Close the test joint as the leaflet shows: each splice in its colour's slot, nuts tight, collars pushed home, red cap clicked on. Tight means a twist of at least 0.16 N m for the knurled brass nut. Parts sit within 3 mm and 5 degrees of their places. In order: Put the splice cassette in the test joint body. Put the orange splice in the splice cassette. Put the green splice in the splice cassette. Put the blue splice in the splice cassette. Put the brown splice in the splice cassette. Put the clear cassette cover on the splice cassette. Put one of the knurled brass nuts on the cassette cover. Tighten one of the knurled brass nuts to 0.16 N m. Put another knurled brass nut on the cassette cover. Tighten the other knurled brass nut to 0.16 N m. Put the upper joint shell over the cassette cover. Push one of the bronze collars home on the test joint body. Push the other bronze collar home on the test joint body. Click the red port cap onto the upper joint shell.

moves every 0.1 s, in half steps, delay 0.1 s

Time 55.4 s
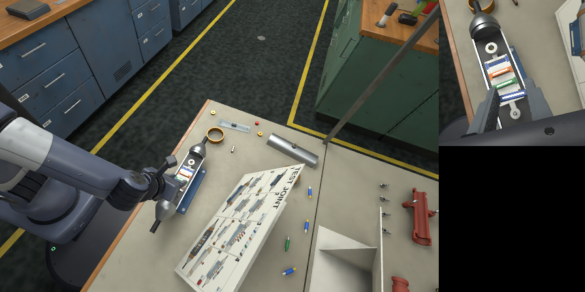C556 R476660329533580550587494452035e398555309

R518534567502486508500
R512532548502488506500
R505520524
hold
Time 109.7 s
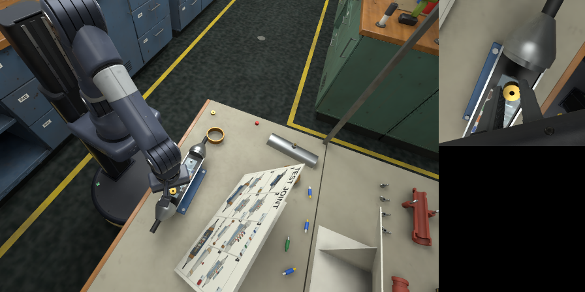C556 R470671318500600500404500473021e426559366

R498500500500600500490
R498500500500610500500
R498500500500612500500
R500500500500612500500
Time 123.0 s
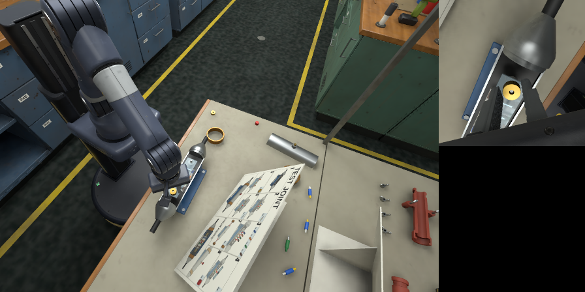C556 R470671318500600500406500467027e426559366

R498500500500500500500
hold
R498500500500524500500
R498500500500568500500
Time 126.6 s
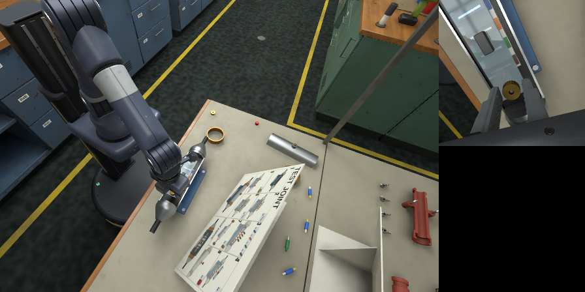C556 R470671318500600500584500446029e426559366

hold
hold
hold
hold
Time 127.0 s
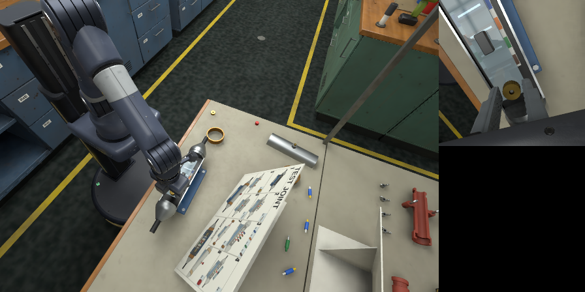C556 R470671318500600500584500446029e426559366

R500500500
hold
hold
hold
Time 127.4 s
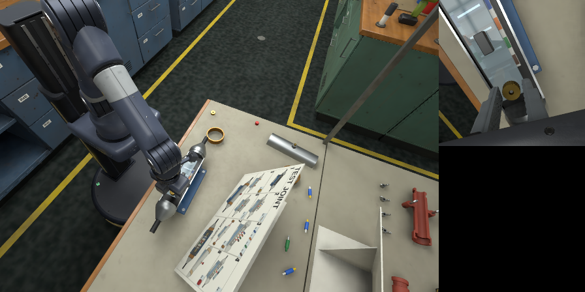C556 R470671318500600500584500446029e426559365

hold
hold
hold
hold
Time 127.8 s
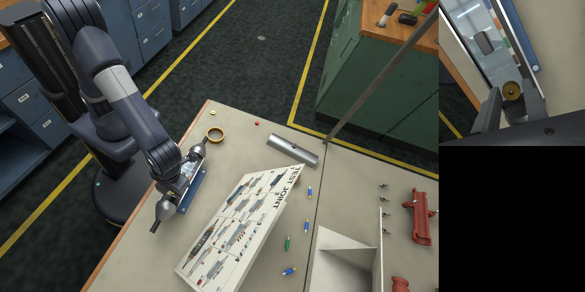C556 R470671318500600500584500446029e426559365

hold
hold
hold
hold
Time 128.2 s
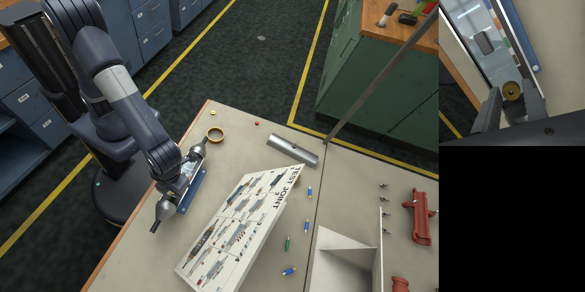C556 R470671318500600500584500446029e426559365

hold
hold
hold
hold
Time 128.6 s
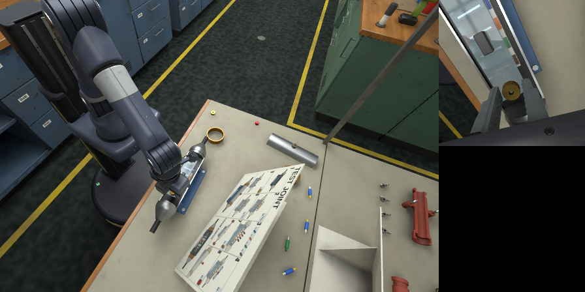C556 R470671318500600500584500446029e426559365

R498500500500500500485
hold
hold
hold
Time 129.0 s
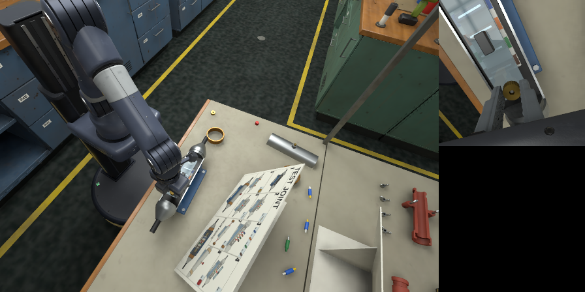C556 R470671318500600500584500446022e426559365

R500500500500522500500
R500500500500558500500
R500498500500564500500
R500498500500536498500
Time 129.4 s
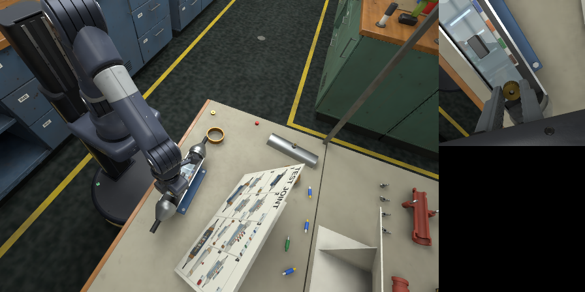C556 R470671318500600501568501426022e426559365

hold
R500498500500500500490
hold
hold
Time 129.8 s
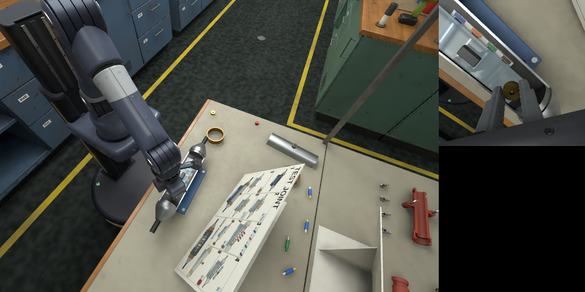C556 R470671318500600500560500420022e426559365

hold
hold
hold
hold
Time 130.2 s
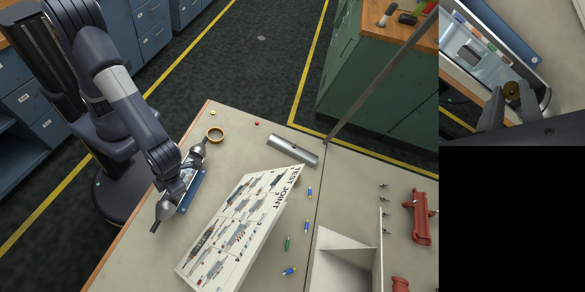C556 R470671318500600501561500420022e426559365

hold
hold
hold
hold
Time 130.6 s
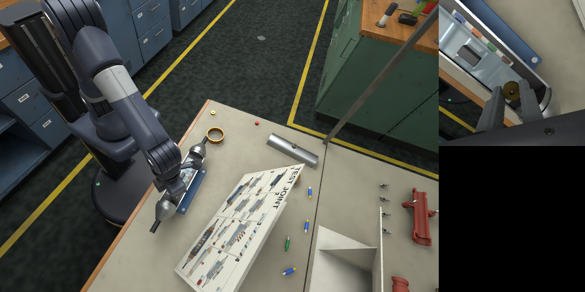C556 R470671318500600501561500420022e426559365

hold
hold
hold
hold
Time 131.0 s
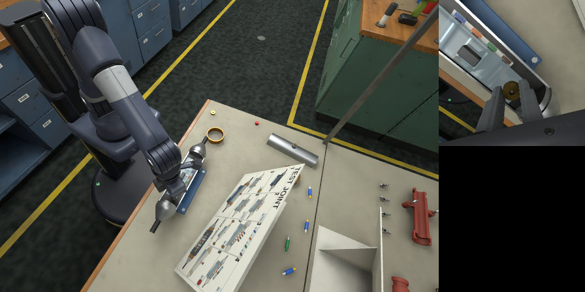C556 R470671318500600501561500421021e426559365

hold
hold
hold
hold
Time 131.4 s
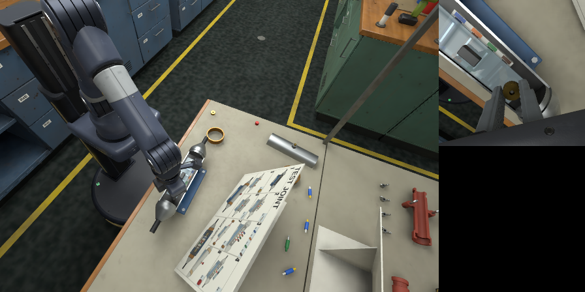C556 R470671318500600501561500420021e426559365

hold
hold
hold
hold
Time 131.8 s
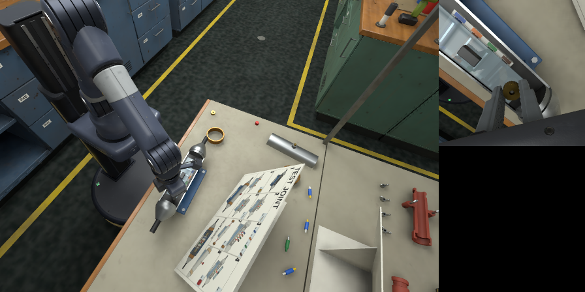C556 R470671318500600501561500421021e426559365

hold
hold
hold
hold
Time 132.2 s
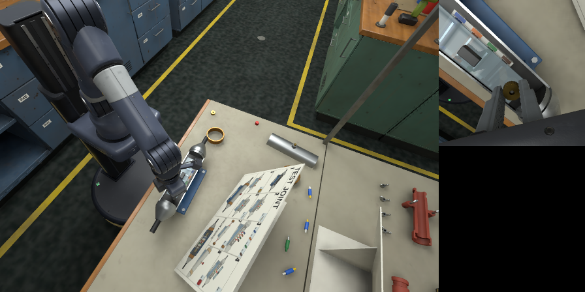C556 R470671318500600501561500420021e426559365

hold
hold
hold
hold
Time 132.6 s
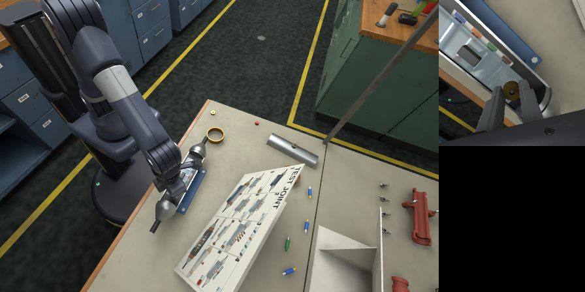C556 R470671318500600501561500421021e426559365

hold
hold
hold
hold
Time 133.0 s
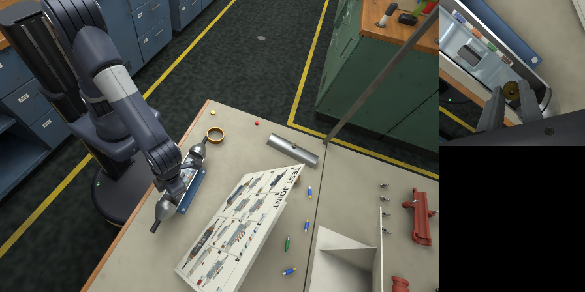C556 R470671318500600501561500421021e426559365

hold
hold
hold
hold
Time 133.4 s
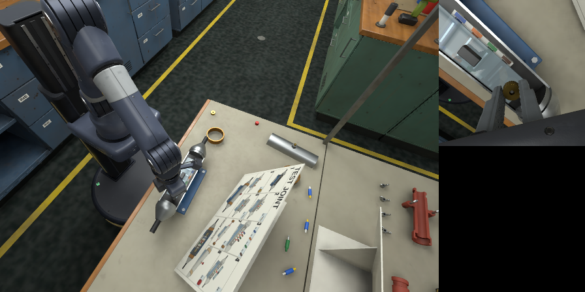C556 R470671318500600501561500421021e426559365

hold
hold
hold
hold
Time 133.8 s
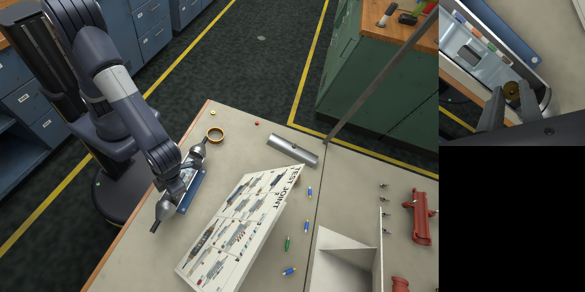C556 R470671318500600501561500421021e426559365

hold
hold
hold
hold
